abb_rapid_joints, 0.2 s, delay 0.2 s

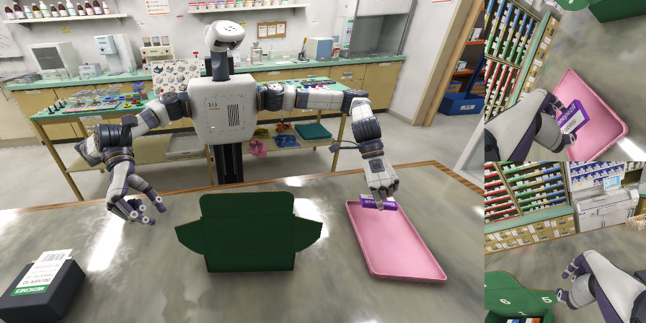R joints 71 49 -51 100 60 -61 84, 673 -182 225, 29 69 -67, 92 -38 0, 11, tips 15 28 124, 15 65 125, 6 44 75, -10 40 66, -21 39 59. L joints 77 76 -75 104 63 -58 8, 576 437 80, 11 32 -94, -95 32 0, 26, tips 15 -19 124, 15 -74 125, 6 -45 63, -10 -43 56, -22 -42 51. Torso joints 574. Base. Camera 1041 -15 569, -84 7 -53, 12 99 -5
T_ROB_R: MoveAbsJ [71.0,49.3,-51.3,99.7,59.6,-61.3,84.3], vmax, fine, tool0;
T_ROB_R: g_MoveTo 11.4;
T_ROB_R: Set_thumb [14.9,28.0,124.4];
T_ROB_R: Set_index [15.4,65.2,125.2];
T_ROB_R: Set_middle [6.4,43.5,74.8];
T_ROB_R: Set_ring [-9.9,40.1,65.7];
T_ROB_R: Set_little [-21.4,39.0,59.3];
T_ROB_L: MoveAbsJ [76.6,76.4,-75.3,104.2,62.7,-58.4,8.4], vmax, fine, tool0;
T_ROB_L: g_MoveTo 25.9;
T_ROB_L: Set_thumb [14.8,-18.8,124.1];
T_ROB_L: Set_index [15.1,-74.4,125.0];
T_ROB_L: Set_middle [6.3,-44.9,62.5];
T_ROB_L: Set_ring [-9.9,-43.2,55.8];
T_ROB_L: Set_little [-21.7,-41.6,51.1];
Set_torso [573.9];
Set_base [0.0,0.0,0.0];

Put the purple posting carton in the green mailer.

T_ROB_R: g_MoveTo 11.2;
T_ROB_R: Set_thumb [15.0,27.8,124.5];
T_ROB_R: Set_index [15.2,65.3,125.2];
T_ROB_R: Set_middle [6.5,43.6,74.5];
T_ROB_R: Set_ring [-10.0,40.0,66.2];
T_ROB_R: Set_little [-20.4,39.0,59.4];
T_ROB_L: MoveAbsJ [79.8,72.9,-77.1,101.2,75.9,-54.0,-13.0], vmax, fine, tool0;
T_ROB_L: g_MoveTo 10.5;
T_ROB_L: Set_thumb [15.3,-30.0,122.2];
T_ROB_L: Set_index [16.2,-63.7,123.1];
T_ROB_L: Set_middle [6.3,-45.0,62.4];
T_ROB_L: Set_ring [-10.1,-43.5,55.5];
T_ROB_L: Set_little [-21.0,-40.8,51.9];
Set_base [0.0,-0.1,0.0];
